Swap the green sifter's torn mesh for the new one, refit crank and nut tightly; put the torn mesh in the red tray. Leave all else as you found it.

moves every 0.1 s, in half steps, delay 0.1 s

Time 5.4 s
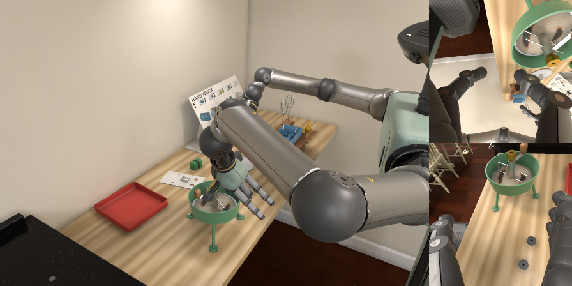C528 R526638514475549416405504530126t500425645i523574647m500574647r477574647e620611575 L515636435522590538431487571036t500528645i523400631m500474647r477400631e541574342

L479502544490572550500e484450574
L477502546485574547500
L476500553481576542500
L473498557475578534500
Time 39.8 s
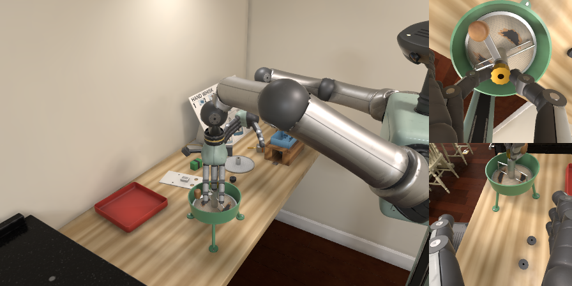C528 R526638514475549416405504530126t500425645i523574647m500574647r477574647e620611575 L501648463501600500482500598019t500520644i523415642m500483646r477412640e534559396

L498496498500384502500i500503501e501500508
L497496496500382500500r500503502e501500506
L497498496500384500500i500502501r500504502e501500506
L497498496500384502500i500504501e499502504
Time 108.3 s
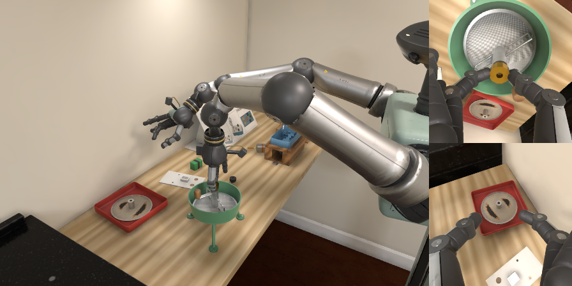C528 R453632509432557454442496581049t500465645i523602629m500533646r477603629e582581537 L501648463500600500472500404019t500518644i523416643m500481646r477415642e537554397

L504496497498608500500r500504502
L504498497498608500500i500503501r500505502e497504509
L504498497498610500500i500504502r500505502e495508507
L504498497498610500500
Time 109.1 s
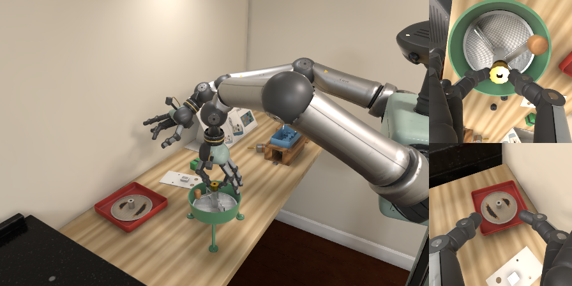C528 R453632509432557454442496581049t500465645i523602629m500533646r477603629e582581537 L501648463500600500406500535019t500518644i523423645m500481646r477422645e537554398

L501498496500610500500e497504505
L501498496498608502500e497506505
L501498496498608502500
L499498496500608500500e499504504
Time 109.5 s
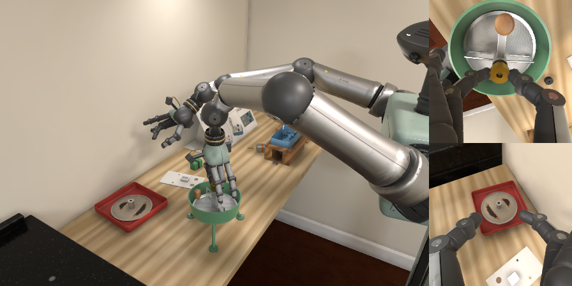C528 R453632509432557454442496581049t500465645i523602629m500533646r477603629e582581537 L502648463500600500462500593019t500518644i523423646m500481646r477422645e537554398

L499498496500610500500e494508503
L499498496500610500500e496506503
L500498498500610500500e497506505
L500498498500608502500
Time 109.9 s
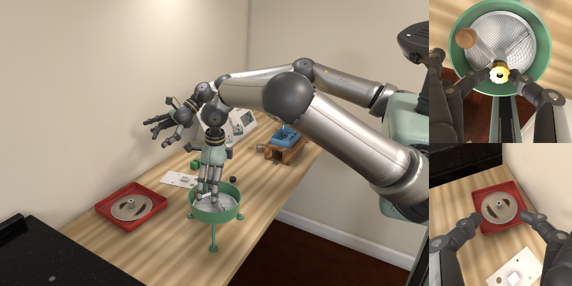C528 R453631509432557454442495581049t500465645i523602629m500533646r477603629e582581537 L502648463501600500543500590019t500518644i523423646m500481646r477422645e537554398

L500498498500602502500
L500496498500562500500t500477489m500536481
L500496500500522500500
L500498500
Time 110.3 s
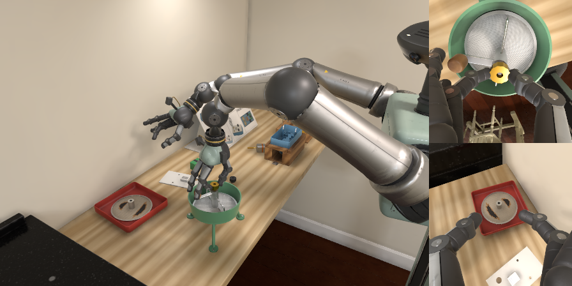C528 R453631509432557454442496581049t500465645i523602629m500533646r477603629e582581537 L502648463500600500586500552019t500518644i523423646m500481646r477422645e538552398

hold
Lt500482492m500528487
Lt500494498m500510497
L500498500500496502500t500501500m500500501
L500498500500494502500m500499500
L500498500500492500500
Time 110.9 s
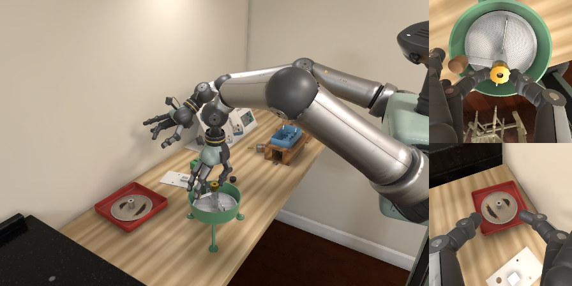C528 R453631508432557454442495581049t500465645i523602629m500533646r477603629e582581537 L502648463500600500586500551022t500520645i523423646m500481647r477422645e539552398

L500498500500486500500t500500499m500499499
L502498500500474500500t500502499m500497499
L502498500500452500500t500504500m500496500
L502498500502428500500m500497500
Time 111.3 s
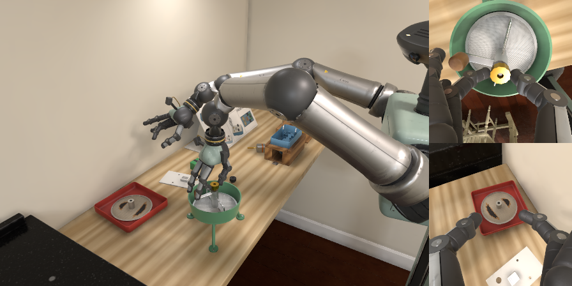C528 R453632509432557454442496581049t500465645i523602629m500533646r477603629e582581537 L501648463500600500579500561025t500522644i523423646m500479646r477422645e538553398

L502500498502406500500i500498499m500499500r500498499
L502500498500392500500t500502500i500487493r500488494
L502498500500386500500i500486492m500499500r500483490
L502498500500384502500i500486492r500484490e493514505
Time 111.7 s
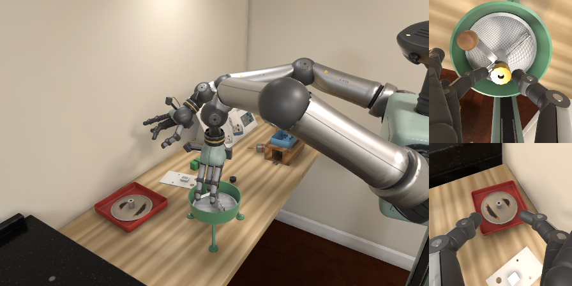C528 R453632509432557454442495581049t500465645i523602629m500533646r477603629e582581537 L501648463500600500525500597031t500525644i523420644m500476646r477419643e535557396

L502498500500384500500t500501500i500487491r500487491
L502498500502386500500i500488491r500491493e499502508
L502500500502384500500r500494495
L502498498500384502500e499502506
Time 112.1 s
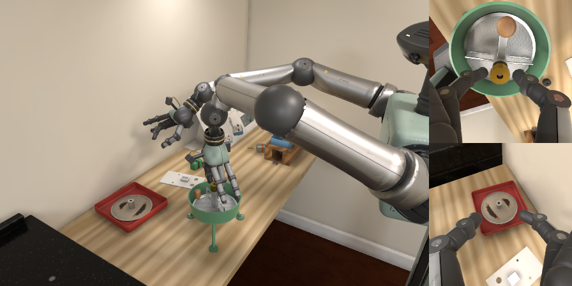C528 R453631509432557454442496581049t500465645i523602629m500533646r477603629e582581537 L501648463500600500441500581033t500526644i523403634m500475646r477400631e534559396

L502498498500384500500i500498498r500496497e503496508
L504498499502384500500e501498508
L502498500502384500500i500499499r500497497e499504504
L502498498500384500500r500499499e497506505
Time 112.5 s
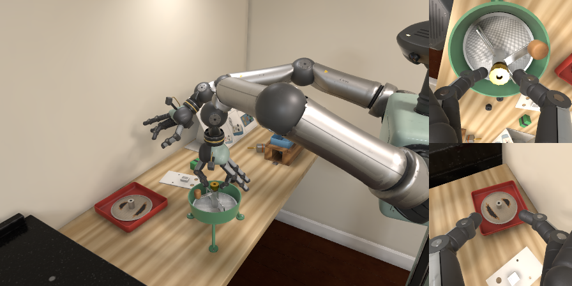C528 R453632509432557454442496581049t500465645i523602629m500533646r477603629e582581537 L501648463500600500400500507033t500526644i523398630m500475646r477398630e534559396

L502498498500384500500e499502506
L504498499502384502500e499504504
L504498499502384502500e499504504
L504498497502384500500e497506505
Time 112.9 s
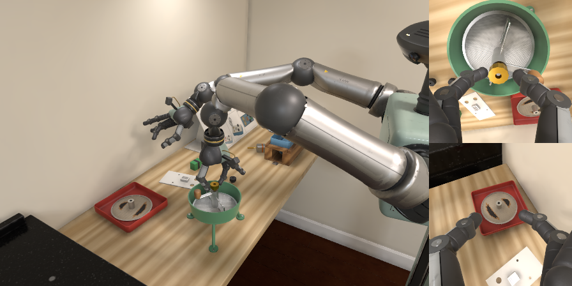C528 R453632509432557454442496581049t500465645i523602629m500533646r477603629e582581537 L501648463499600500438500421033t500526644i523397629m500475646r477397629e534559395

L504498499502382500500e499502508
L504500499502384500500e499502508
L504498499502384500500e499502508
L504498499502384500500e497506507
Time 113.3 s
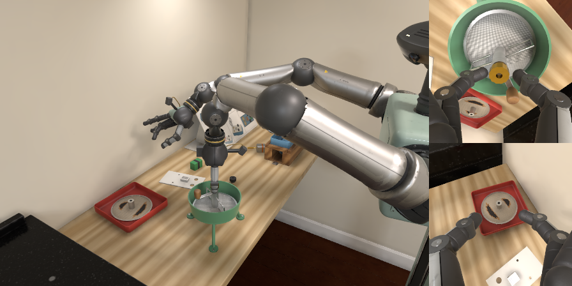C528 R453632509432557454442496581049t500465645i523602629m500533646r477603629e582581537 L501648462500600500521500402033t500526644i523397629m500475646r477397629e534559395

L504498499500384500500e497506507
L502498500500392500500
L502498500500434500500e495510505
L504500499500476500500
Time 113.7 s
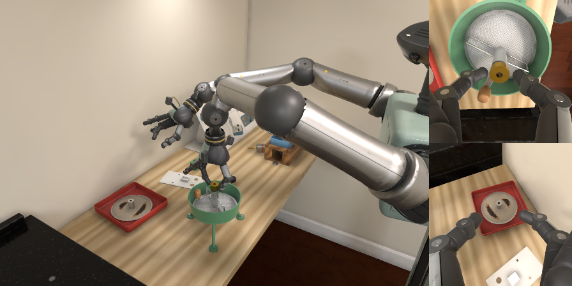C528 R453631509432557454442495581049t500465645i523602629m500533646r477603629e582581537 L501648463500600500582500443033t500526644i523397629m500475646r477397629e533560395

hold
hold
Lt500499501m500501501
Lt500496501m500504501
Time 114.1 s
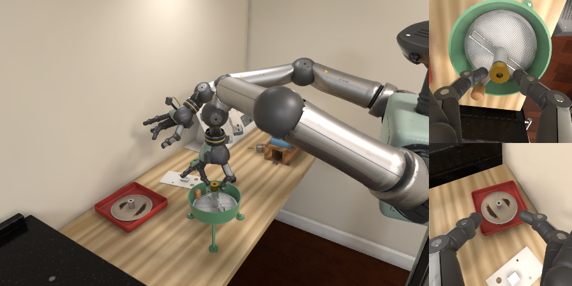C528 R453632509432557454442496581049t500465645i523602629m500533646r477603629e582581537 L502648463500600500588500452033t500526645i523397629m500475646r477397629e533560395

hold
Lt500495500m500505500
hold
Lt500493497i500502502m500511496r500502502
Lt500485494i500506505m500524490r500506505
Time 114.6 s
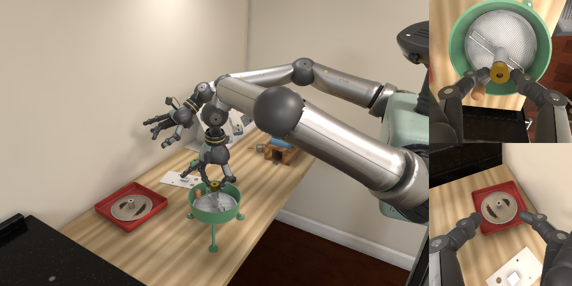C528 R453632509432557454442496581049t500465645i523602629m500533646r477603629e582581537 L501648463500600500588500452025t500521645i523397629m500479647r477397629e533560395

Lt500477489m500536481
L502498498500506500500t500476489i500506505m500537480r500506505
L502496498500534500500t500476489i500506505m500537480r500506505
L502496498500566500500i500506505r500506505
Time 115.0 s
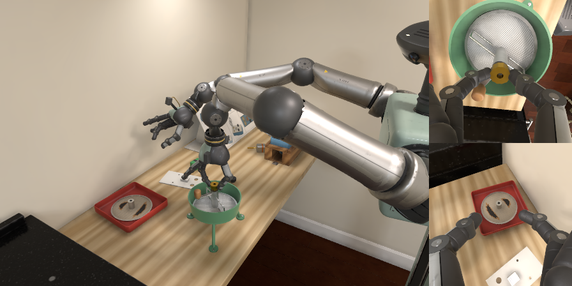C528 R453632509432557454442496581049t500465645i523602629m500533646r477603629e582581537 L501648463500600500587500450020t500519644i523403634m500482646r477403634e533560395

L502498498500590500500i500507505r500507505e512482510
L502496498500602500500
L504496497498606500500
L502498498498610500500i500503502r500504502
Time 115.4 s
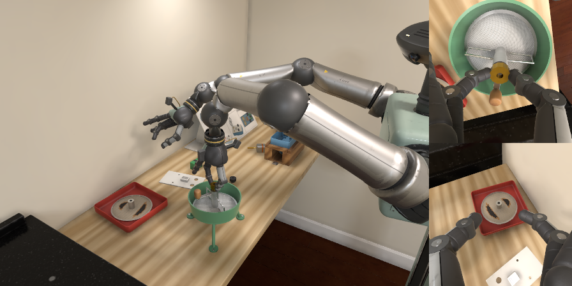C528 R453632509432557454442496581049t500465645i523602629m500533646r477603629e582581537 L501648463500600500542500409019t500519644i523410639m500482646r477410639e535557396

L502498498500610500500i500504502r500504502
L502496498500610500500r500504503e501500506
L502498498498610500500r500505503
L502498498498608500500i500503502m500537479r500503502e495506509
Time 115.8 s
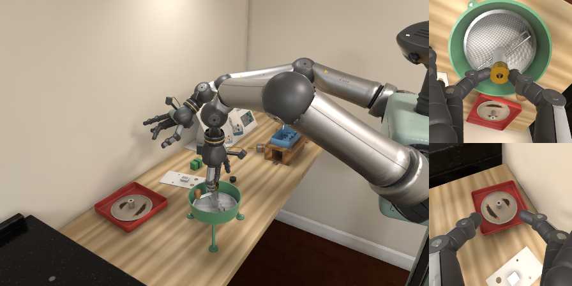C528 R453631509432557454442496581049t500465645i523602629m500533646r477603629e582581537 L501648463500600501462501408019t500518644i523415642m500481646r477414642e537554397

L502496498498608502500i500504502r500499499
L502498498498608500500r500499499e497506507
L502498498498608500500e495510507
L502498498498610500500i500502501r500502501e499506506
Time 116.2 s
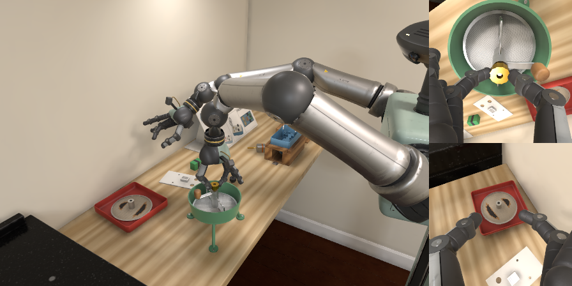C528 R453632509432557454442496581049t500465645i523602629m500533646r477603629e582581537 L501648463500600500403500475019t500518644i523419644m500481646r477416643e537555397

L502498498498608502500e499504506
L502496498498608502500i500502501r500503501
L502498498498610500500e499502506
L502498498500610500500
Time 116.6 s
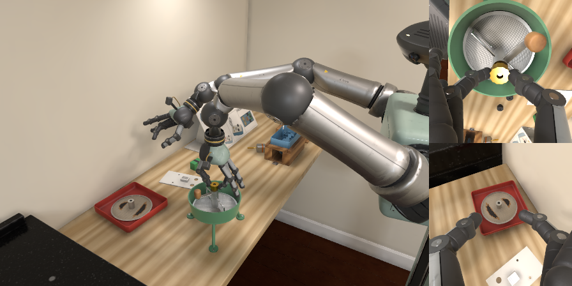C528 R453631509432557454442496581049t500465645i523602629m500533646r477603629e582581537 L501648463500600500410500545019t500519644i523420645m500481646r477418643e537554398

L502498498500610500500r500503501e498504502
L502498498500610502500e497506505
L502498498498610500500e499504504
L502498498498608500500e497506505
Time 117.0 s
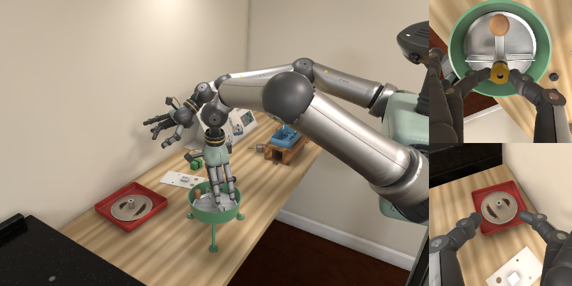C528 R453632509432557454442496581049t500465645i523602629m500533646r477603629e582581537 L501648463500600500472500596019t500519644i523421645m500482646r477421644e537554397

L502498498500610500500e497504505
L502496498500610500500e498504502
L502498498500608502500
L502498498500602500500
